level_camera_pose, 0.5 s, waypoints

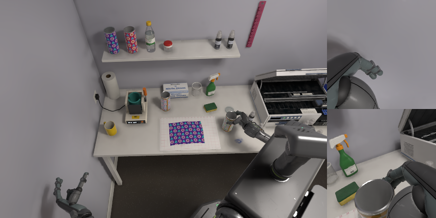R 451 1311 930, -57 71 42, 60 0 80, 69, tips 17 13 148, 28 100 149, 7 100 149, -12 48 75, -25 46 68. L -425 915 347, -8 2 100, 95 -29 8, 114, tips 18 12 147, 28 -121 149, 8 -123 149, -12 -47 79, -26 -46 71. Camera 1446, -3 79 62, 100 3 0
R613828483443571542560500580069t500500500i500500500m500500500r500500500l500500500 L394729337492502600595471508114t500500500i500500500m500500500r500500500l500500500

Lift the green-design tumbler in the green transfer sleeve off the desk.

R598812478430564533553515583054t503534494i499481498m500481496r500501495l500501495 L408744353511506599586449494105t500495501i500502500m500505500r500500501l501500501
